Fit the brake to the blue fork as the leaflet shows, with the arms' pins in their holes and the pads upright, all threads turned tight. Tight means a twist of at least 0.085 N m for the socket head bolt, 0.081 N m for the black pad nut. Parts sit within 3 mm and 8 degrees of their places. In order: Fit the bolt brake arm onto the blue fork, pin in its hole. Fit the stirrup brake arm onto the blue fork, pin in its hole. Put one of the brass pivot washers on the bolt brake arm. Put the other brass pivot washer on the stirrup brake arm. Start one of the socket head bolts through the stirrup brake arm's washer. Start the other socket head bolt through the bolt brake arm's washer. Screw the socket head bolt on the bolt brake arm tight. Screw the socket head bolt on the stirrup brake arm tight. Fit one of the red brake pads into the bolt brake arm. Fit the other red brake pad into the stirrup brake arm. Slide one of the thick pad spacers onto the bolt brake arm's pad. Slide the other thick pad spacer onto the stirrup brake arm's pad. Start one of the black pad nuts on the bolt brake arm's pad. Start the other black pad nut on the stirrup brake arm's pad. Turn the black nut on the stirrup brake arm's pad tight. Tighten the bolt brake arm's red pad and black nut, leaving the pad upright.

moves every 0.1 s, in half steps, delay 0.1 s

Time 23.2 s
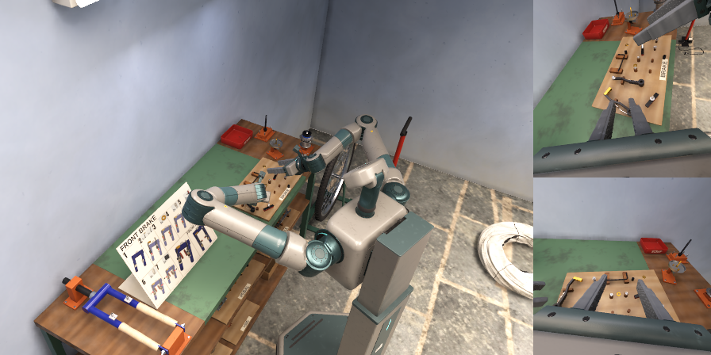C541 R528854675437557553564500577069e632805696 L504869635495575566599514491032e460781530

L507558498
hold
hold
hold
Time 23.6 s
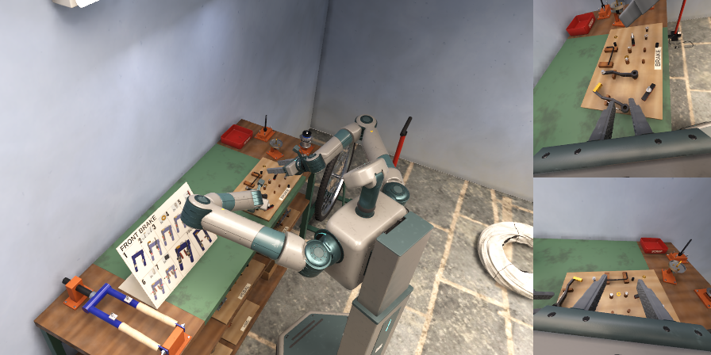C541 R527854675437557553564500577069e632805696 L505878635500575566598513484032e458788531

hold
hold
L502514499e493528502
L502528499e489552503
L502542499e486564504
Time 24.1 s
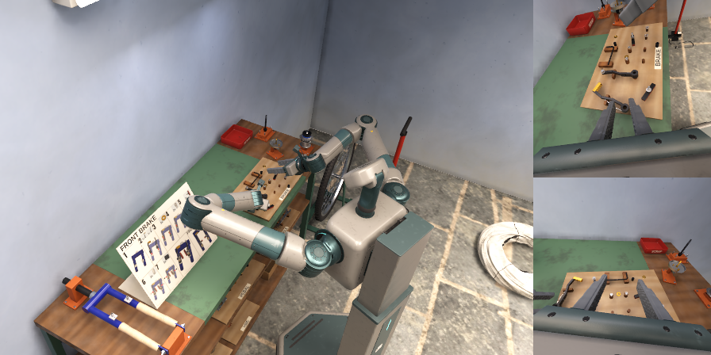C541 R528854675437557553564500577069e632805696 L505879635500576565598513485032e458789531

L502540501
L502526499
L502512499
hold
